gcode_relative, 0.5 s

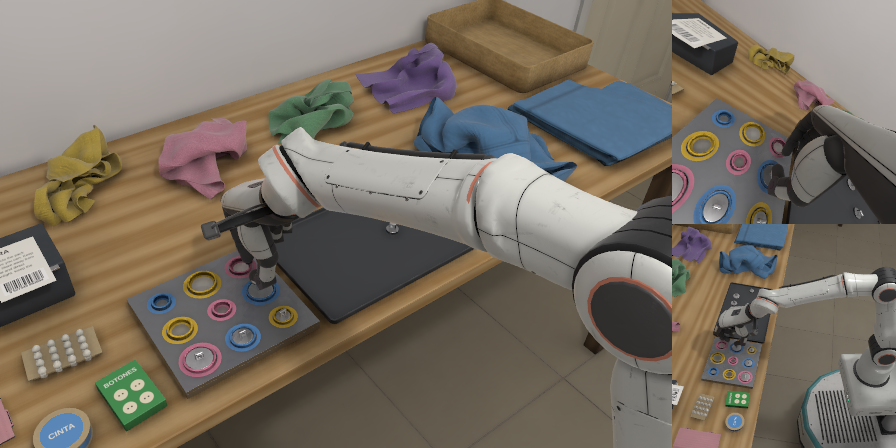R 695 -68 829, -1 0 -100, 94 -33 -1, 7, tips 28 44 163, 25 84 157, 9 61 105, -14 57 94, -31 56 84. Camera 138 383 1529, 50 -57 -65, -74 -67 2

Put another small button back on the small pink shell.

G91 G1 X-23.4 Y-86.6 Z17.9 A0.5 B-0.2 C5.5 S1.7
M100 (thumb) -4.2 5.3 -7.5
